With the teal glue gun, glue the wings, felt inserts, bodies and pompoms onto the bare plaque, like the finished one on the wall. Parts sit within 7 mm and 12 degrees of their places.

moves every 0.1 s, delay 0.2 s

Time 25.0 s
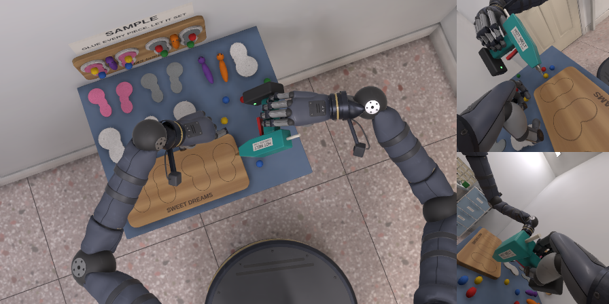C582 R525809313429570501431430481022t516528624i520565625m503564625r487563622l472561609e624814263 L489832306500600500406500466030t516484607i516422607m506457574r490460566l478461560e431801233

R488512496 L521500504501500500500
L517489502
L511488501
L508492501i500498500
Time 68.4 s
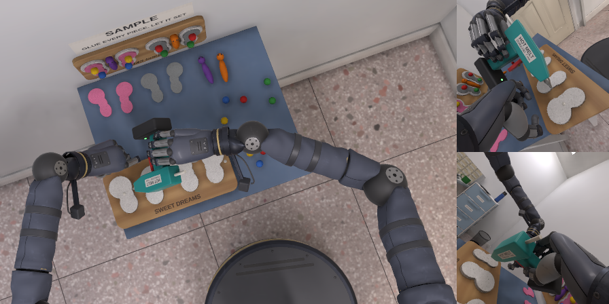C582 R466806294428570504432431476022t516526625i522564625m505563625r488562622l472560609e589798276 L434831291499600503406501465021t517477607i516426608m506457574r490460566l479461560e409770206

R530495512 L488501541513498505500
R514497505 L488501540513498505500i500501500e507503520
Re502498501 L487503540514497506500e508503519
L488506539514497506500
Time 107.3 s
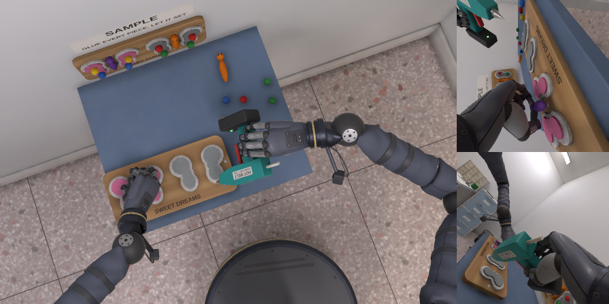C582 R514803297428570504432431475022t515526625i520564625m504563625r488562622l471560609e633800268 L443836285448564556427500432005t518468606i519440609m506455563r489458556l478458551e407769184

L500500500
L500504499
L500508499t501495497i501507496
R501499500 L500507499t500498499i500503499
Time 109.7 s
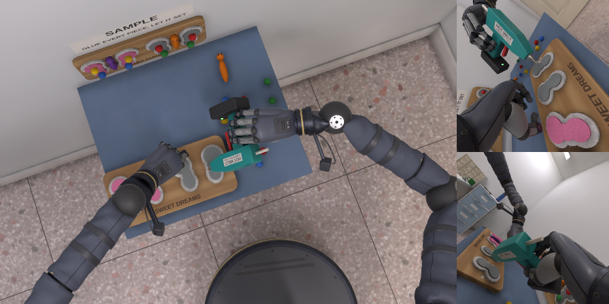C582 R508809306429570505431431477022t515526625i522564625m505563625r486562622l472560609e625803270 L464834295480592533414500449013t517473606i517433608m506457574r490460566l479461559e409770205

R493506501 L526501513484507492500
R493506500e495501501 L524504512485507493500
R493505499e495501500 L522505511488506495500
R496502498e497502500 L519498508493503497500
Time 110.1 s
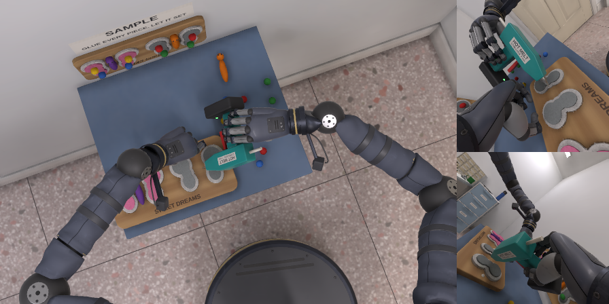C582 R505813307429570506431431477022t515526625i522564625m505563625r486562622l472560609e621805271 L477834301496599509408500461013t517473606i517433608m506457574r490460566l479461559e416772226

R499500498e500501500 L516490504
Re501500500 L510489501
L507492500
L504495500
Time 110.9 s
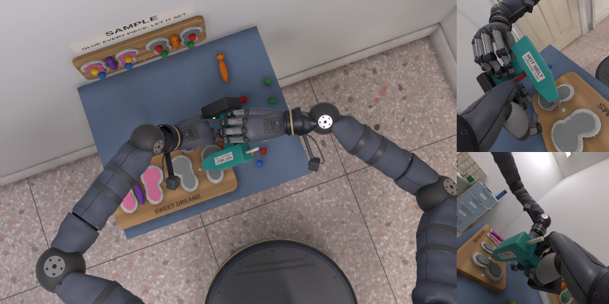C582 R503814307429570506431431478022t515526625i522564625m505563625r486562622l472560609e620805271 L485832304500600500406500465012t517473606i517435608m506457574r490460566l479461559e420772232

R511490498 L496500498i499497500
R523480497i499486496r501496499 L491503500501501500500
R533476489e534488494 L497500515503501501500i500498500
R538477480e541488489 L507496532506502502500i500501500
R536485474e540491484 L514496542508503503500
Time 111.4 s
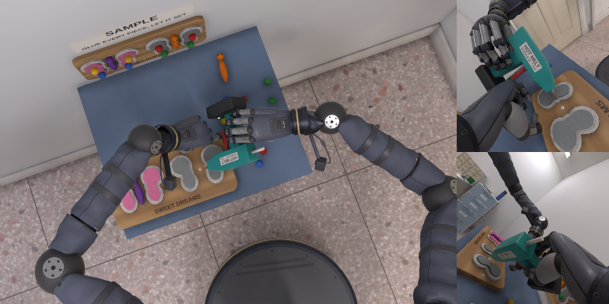C582 R510809306429570506431431477022t515526625i522564625m505563625r487562622l472560609e629802269 L483833305500600501406500466013t517473606i517432608m506457574r490460566l479461559e421772233

R529491474e534494483 L515498545508502503500
R515495483 L515500546508502503500
R504497494 L514500546508502503500
R500499499 L514500547508502502500
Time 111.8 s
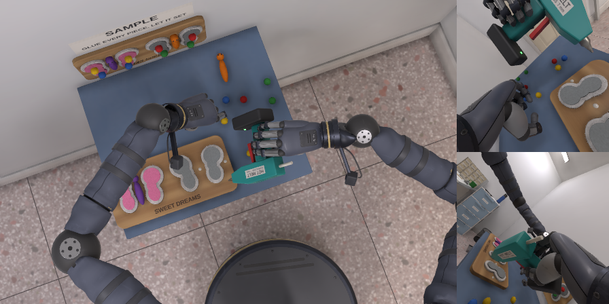C582 R524803296429570506431431477022t515527625i521564626m505563625r487562622l472560609e643799264 L489832324497599511405500469013t517473606i517433608m506457574r490460566l479461559e432774246

L514501547508503502500e539503529
L515505546508503503500
L514509543508502503500
L510516533508502502500
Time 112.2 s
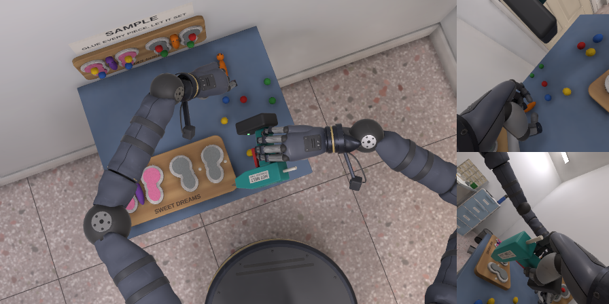C582 R524803295429570506431431477022t515527625i521564626m505563625r487562622l472560609e643799263 L494832342495598521404500473013t517473606i517433608m506457574r490460566l479461559e444775256

L506521521508502502500
L502515510506501502500
hold
L499499500501500500500
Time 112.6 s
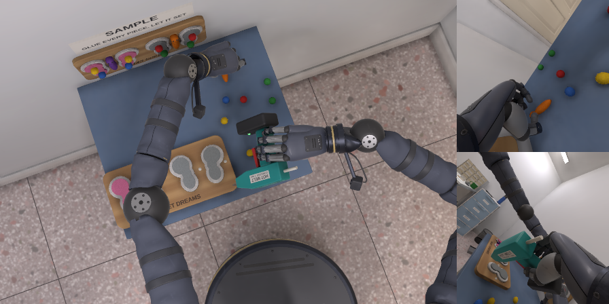C582 R524803295429570506431431477022t515527625i521564626m505563625r487562622l472560609e643799264 L499838357492595531403500476013t517473606i517433608m506457574r490460566l479461559e461780263

hold
hold
L499503498
Rt500534487i499485495r501495498 L498507497
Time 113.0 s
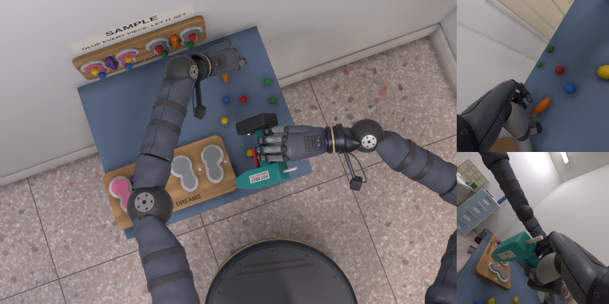C582 R524803295429570506431431477022t515527625i521564626m505563625r487562622l472560609e643799264 L499840358492594534403500477013t517473606i517433608m506457574r490460566l479461559e462781263

L498509498500501500500
L500508500t501496500i501505500
L501505500t501495500
L501503499t500496500i500505500
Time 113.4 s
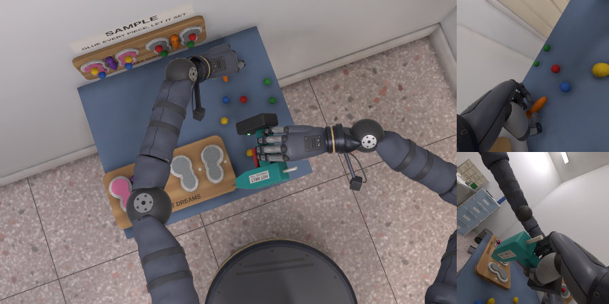C582 R524803295429570506431431477022t516527625i521564626m505563625r487561622l472560609e643799264 L498843357492594534403500477013t517473606i517433608m506457574r490460566l479461559e462783263

Li501505500
Lt500499500i501505500
L500499500t500498500i501505500
Lt500501499i500501499
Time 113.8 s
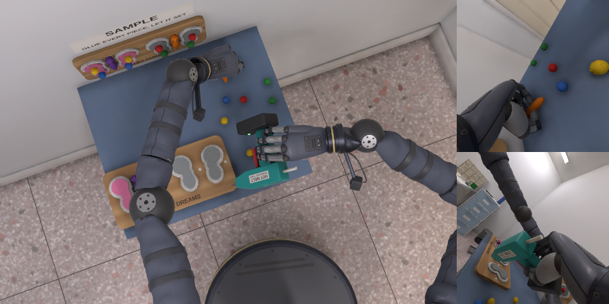C582 R524803295429570506431431477022t516527625i521564626m505563625r487561622l472560609e643799264 L498844357492594534403500477005t517468606i518439608m506457574r490460566l479461559e463784263

L500498500t500498498i500503497m500500499r500500498l500500499
L500492500t501495497i501505496m500500497r500500497l500500497
L499484498l501500497
L498474490500498500500t500494498i501507497m500500497r500500497
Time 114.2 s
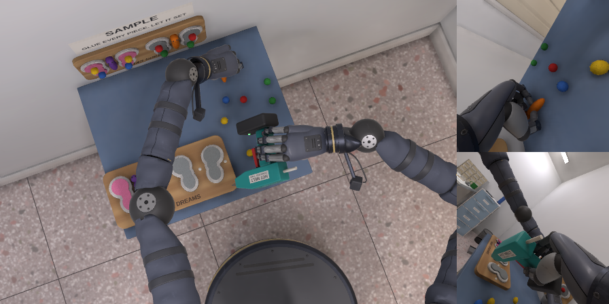C582 R524803295429570506431431477022t516527625i521564626m505563625r487561622l472560609e643799264 L498843357492594533403500477005t518469606i518441608m506457574r490460565l479461559e462783263

L495470480500497500500m500500497r500500497l501499498e461479487
L492479465500498500500m500500497l501500498e451482477
L490492453500498500500m500500497r500500497l500500498e448487470
L490499448499497499500m500500497l500500498e452488467
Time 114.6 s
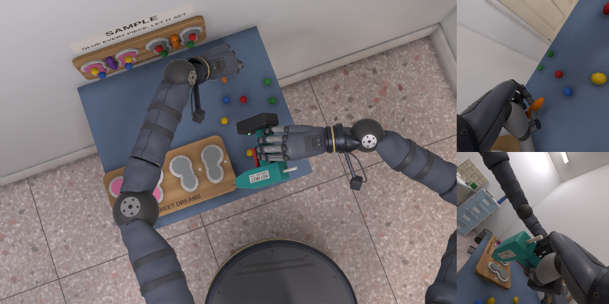C582 R524803295429570506431431477022t516527625i521564626m505563625r487561622l472560609e643799263 L497833352491594534403500475004t518468606i518441608m507456569r490460562l479460556e447776257

L490499448499497499500m500500497r500499497l500500498
L491499448
L491500448500498500500m500500497r500499498l500499498
L490500448500497500500
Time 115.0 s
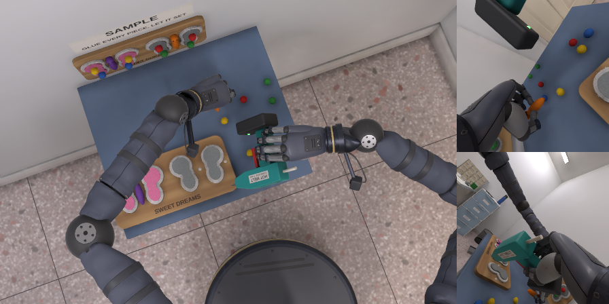C582 R524803295429570506431431477022t516527625i521564626m505563625r487561622l472560609e643799264 L492832332490594533404500471004t518467607i518441608m507456566r490460559l479460553e432772246

L489500448499498500500e473493462
L490502449499498500500m500499499r500499499l500499499e477494463
L491504451499497500500e480497463
L493510460
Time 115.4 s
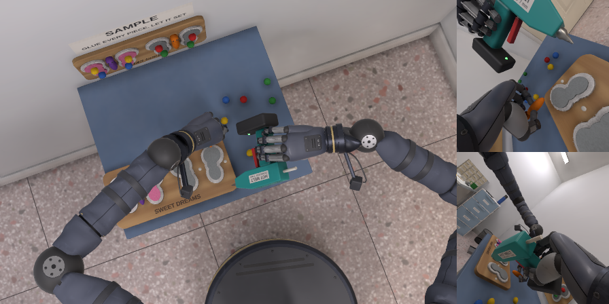C582 R524803295429570506431431477022t516527625i521564626m505563625r487561622l472560609e643799263 L487832307489594533406500467004t518467607i518441608m507456563r490459557l478459552e416769226

L494514471499498500500r499498499l500499500
Rt498534486i500484494m500492496r501496499l501499500 L497510485
hold
L501500500
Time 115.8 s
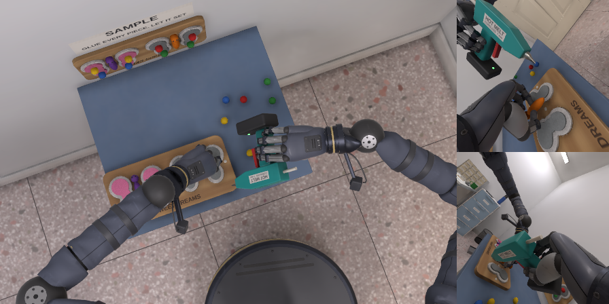C582 R524803295429570506431431477022t516527625i521564626m505563625r487561622l472560609e643799263 L484837291487594532407500464004t518467607i518441608m507455563r490458556l478458551e412770216

hold
L500501500
L500505499500501500500
L500509499500502500500t500496498i501505497
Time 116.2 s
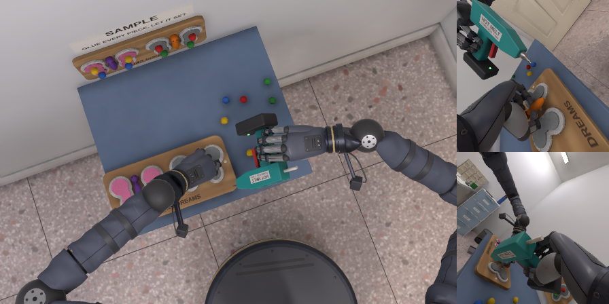C582 R524803295429570506431431477022t516526625i522564625m505563625r488562622l472560609e643799263 L484837291487594532407500464004t518467607i518441608m507455563r489457556l478458551e412770216

L500507499t500499499i500502499
L500503499t500501500i500499500
Lt500503500i500498500
L500501500t500504502i500496500
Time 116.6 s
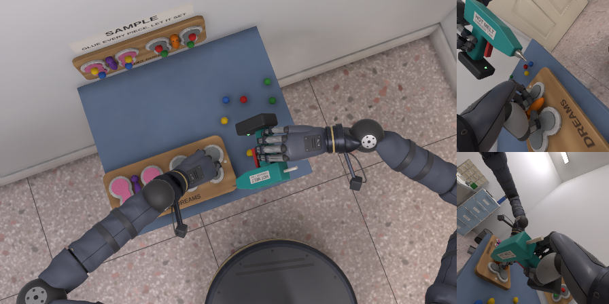C582 R524803295429570506431431477022t516526625i522564625m505563625r488562622l472560609e643799263 L484840291488594532406500465004t518467606i518440608m507455563r489457556l478458551e412771216

L500501500t500505501i499495500
Lt500503500i499495501
Li499495501
R499499501 L499500500t500502499
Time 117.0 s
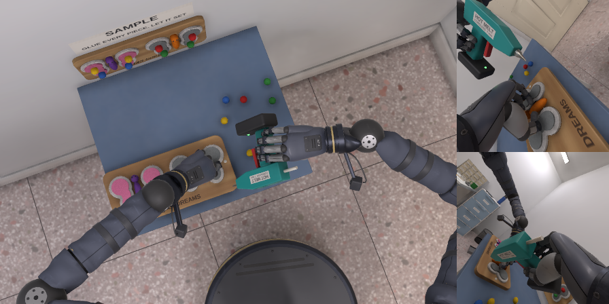C582 R524803295429570506431431477022t516526625i522564625m505563625r488562622l472560609e643799263 L484840291488594532406500465008t517471607i518438607m507455563r489457556l478458551e412771216

R496501508 L500493500i499495502
R493504515 L501486501t500503500i499493501m500501503r500501502l500501501
R490505517 L504485508495500498500t500501500i499496500m500501506r501503503l501502505
R489506515501500501500 L508489513489500496500t500499500i500500499m500500507r500501505l500501503
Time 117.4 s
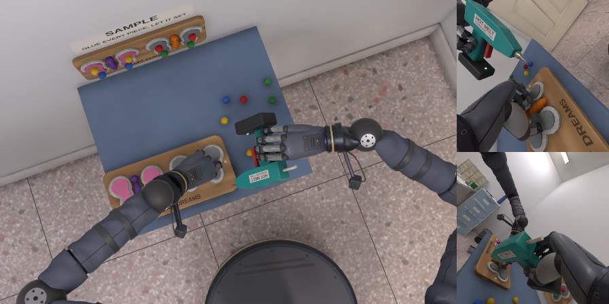C582 R523804297429570506431431477022t516526625i522564625m505563625r488562622l472560609e640800265 L484838291488594532406500465014t517473606i517433609m507455563r489457556l478458551e412770216

R487508513 L511493517486500495500m500500506r500501503l501502505
R487511510 L511495518485500494500m500500505r500499505l500500503
R486513505t499534487i499485495m500492497 L511497518485500494500i500501500m500500504r500501505e516499529
R486512500 L512497516486500495500i500501500r500501505l501500502
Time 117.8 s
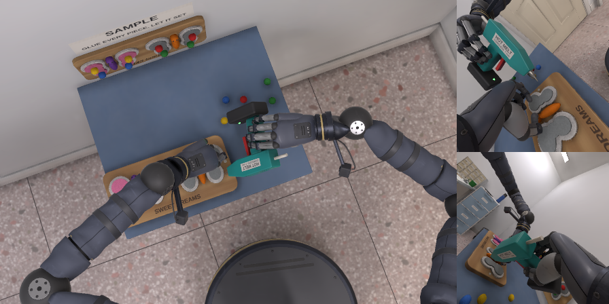C582 R518807303428569506431431477022t516526625i522564625m505563625r488562622l472560609e634802267 L487834295493598519406500465014t517473606i517432608m507456570r490459560l478460555e415769223

R492506499500501501500 L514492511492500497500l501500501
R498501500 L514488504
L510489501l500501501
R500499498 L507492500
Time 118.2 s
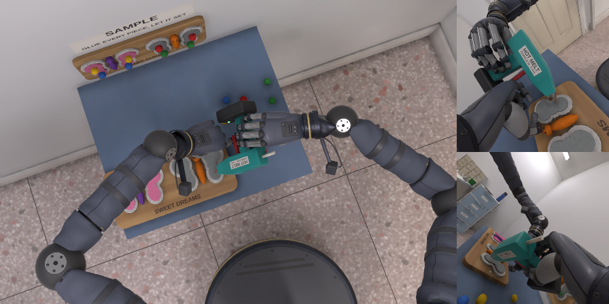C582 R513812305428569506432431478022t516526625i522564625m504563625r488562622l472560609e629806267 L493832302500600499406500465013t517473606i517434608m507456574r490460566l479460558e422768235

hold
hold
L503497500i500497500
hold
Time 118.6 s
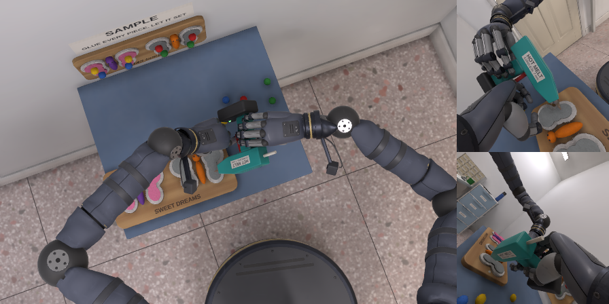C582 R513811305428569506432430478022t516526625i522564625m504563625r488562622l472560609e629805267 L495830302500600499406500465012t517473606i518435608m507456574r490460566l478461559e422768236

R501499498 L502497499i500496500
R511490499e510492500 L496501498l501500501
R525481498e521487498 L493503500i499496501
R538479491501500500500e534488489 L506502510i499498500
R546482483e541491480 L524501522i500501500
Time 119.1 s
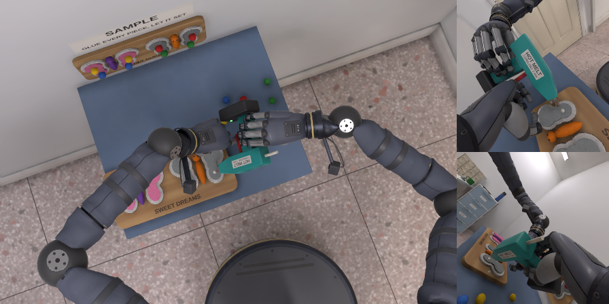C582 R515810305428569506432431478022t516526625i522564625m504563625r488562622l472560609e631804267 L494830301500600500406500465013t517473606i518433607m507456574r490460566l478461559e422768235

R548490475e543493473 L534500529i500502500
R546495471e542494468 L535500530
R540498471e537494468 L533499529i500501500
R532498476e529494472 L532499528
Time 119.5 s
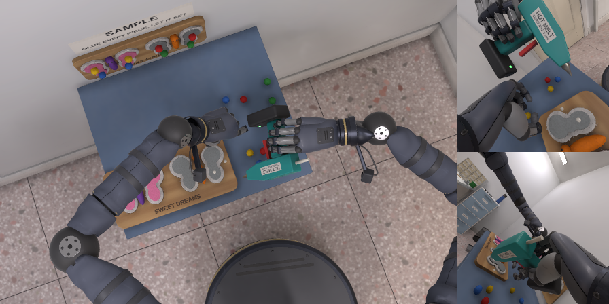C582 R536803297428569507431431478022t516526625i522564625m504563625r488562622l472560609e653799256 L504831312500600500406500466013t517473606i517432608m507456574r490460566l479461560e433769247

R519499486e516496484 L533499529
Re505498495 L534500530
L532506529
R499499500 L529513526
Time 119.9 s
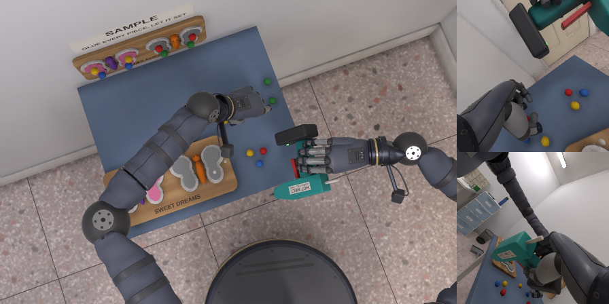C582 R547803288428569507431431477022t516526625i522564625m504563625r488562622l472560609e661797248 L519831324500600500406500465013t517473606i517433608m507456574r490460566l479461560e449771259

L522521519
L515523512
L506516505
L501505501
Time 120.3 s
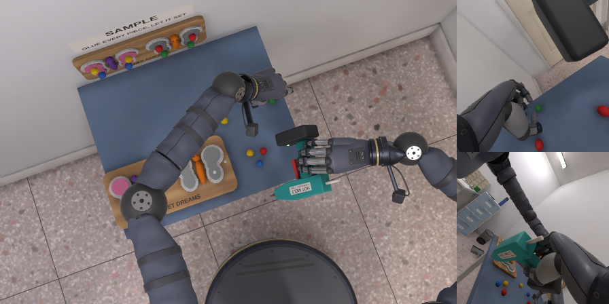C582 R547803289428569507431431477022t516526625i522564625m504563625r488562622l472560609e661797248 L530838334500600499406500466013t517473606i517433608m507456574r490460566l479461560e464777265

hold
hold
L500507500
L500513500t500497500i500504500e503504500
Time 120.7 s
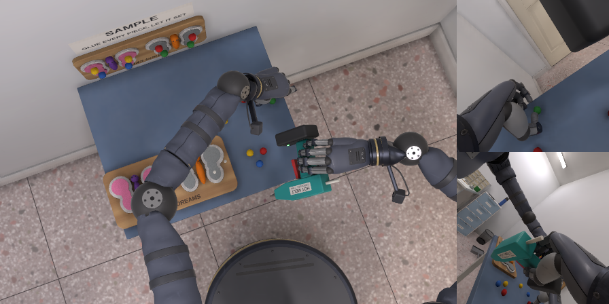C582 R547803289428569507431431477022t516526625i522564625m504563625r488562622l472560609e661797248 L531840335500600500406500465013t517473606i517433608m507456574r490460566l479461560e465778265

L499511499t500496500i501505500
Rt500534487i498485495l500498499 Li501505500
L500501499t500497500i501505500
Li500505500
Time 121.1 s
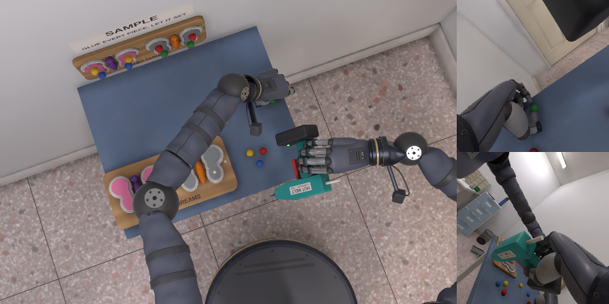C582 R547803289428569507431431477022t516526625i522564625m504563625r488562622l472560609e661797248 L531844335500600500406500465009t517471606i518436608m507456574r490460566l479461560e465779265

Lt500498500i500505500
Lt500502500i500501499
L500498499t500499499i500502498m500500499r500500498l500500499
L500492499t501497498i501503497m500500497r500500497l500500497
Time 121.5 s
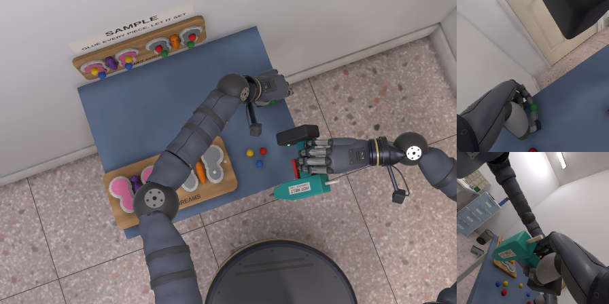C582 R547803289428569507431431477022t516527625i520564625m504563625r488561622l472560608e661797248 L531844335500600500406500465005t517468606i518441608m507456574r490460566l479461560e465779265

L499483499l501500497
L496473495t501496499i501504499m500500497r500500497
L491467489t500497499m500500497r500500497l501499497
R496498502 L482475478m500500497e466481488
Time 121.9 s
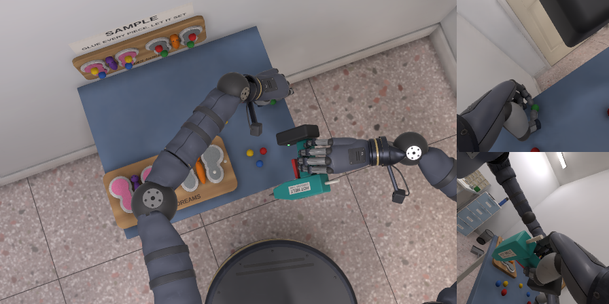C582 R547803289428569507431431477022t516527625i520564625m504563625r488561622l472560608e661797248 L530839335500600500406500465003t518467606i519442607m507456571r490460564l479461557e462776264

R492499505 L474487468t499496498i500504499m500500497r500500497e457485481
R490499506 L471496463t500496498m500500497r500500497l500500498e455491476
R490499506 L470499462499501500500i501505498m500500497l500500498e460494476
R491498506 L471500462t500496499i501505498m500500497r500499497l500500498
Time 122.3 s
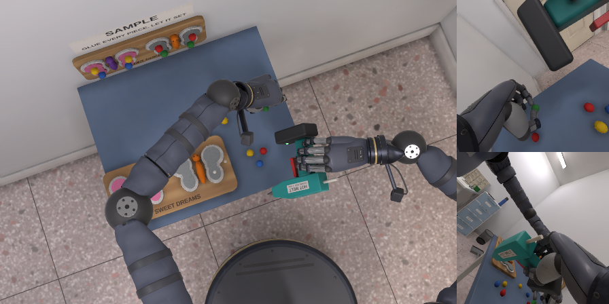C582 R545803290428569507431431477022t516527625i520564625m504563625r488561622l472560608e658798250 L522831324500600501406500465002t518466606i518442608m507456567r490460560l479460555e446769257

R492498507 L471500463
R492498507501500501500 L471499463m500499498l500499499
R490499506 L471500463t501495498i501505498r500499499l500499499
R491499506501500500500 L471502463e472497467
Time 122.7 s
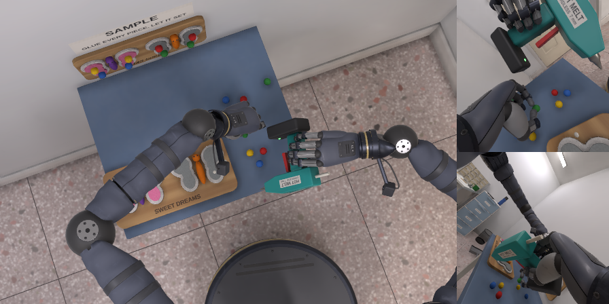C582 R541803293428569507432431477022t516527625i520564625m504563625r488561622l472560608e654800254 L509830308500600500406500466001t517466606i519444608m507456564r490459557l479460552e430768244

R491498506 L472506464e473498464
R491498506t498533487i500484494m500492496r500495498 L477511470r499499499l500499499e480503470
R492499505 L484516478e487505479
R496500504 L492512489t500496498i500504498r499499500
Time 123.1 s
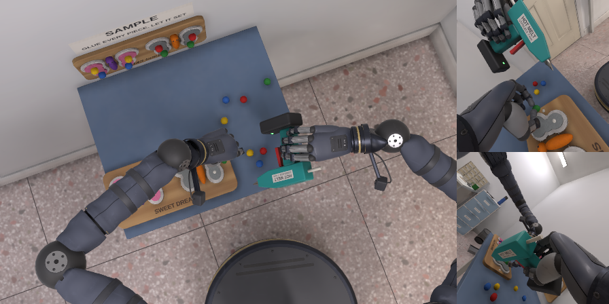C582 R537803296428569507432431477022t516527625i520564625m504563625r488561622l472559608e651800256 L498831294500600501406500466001t518466606i519444608m507455563r490459557l478459551e420767233

R499499502 Lt500497499i500502499m500501502r500500501l501501502
L500499500m500501503r500500503
Lm500501503l501501503
Lm500500503r500500502
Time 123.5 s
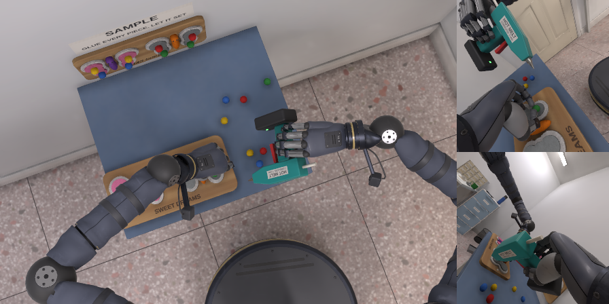C582 R535803298428569507432431477022t516527625i520564625m504563625r487561622l472559608e649800258 L494836288500600500406500466001t517466606i519444608m507456564r490458557l478459552e417769227

hold
L501501501
L502502503
L502504504
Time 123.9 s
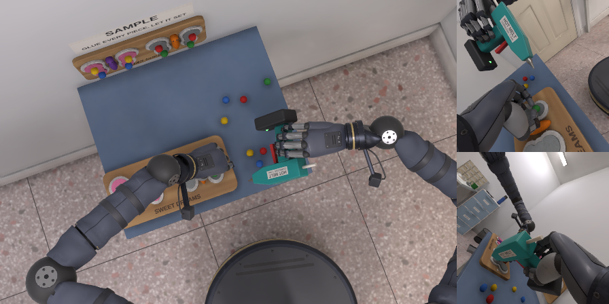C582 R535803297428569507432431477022t516527625i520564625m504563625r487561622l472559608e649800258 L494836288500600500406500466001t517466607i519444608m507456567r490458560l479459554e417769227

L501506502
L500506500t500499499i500502499
L500505499t500499500i500500501
L500505499500501500500t500501500i500498500
